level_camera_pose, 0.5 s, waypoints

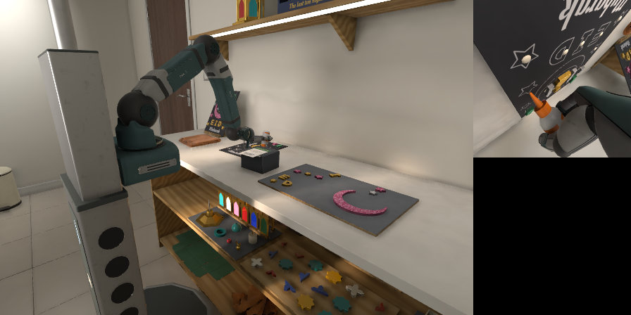R 158 314 1226, 97 9 23, -24 32 91, 7, tips 15 33 123, 21 55 124, 5 55 124. Base. Camera 379, -1 32 95, 100 2 0
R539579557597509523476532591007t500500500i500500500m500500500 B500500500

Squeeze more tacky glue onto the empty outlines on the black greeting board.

R539577557597509523475532591000t502511497i499491497m500499499
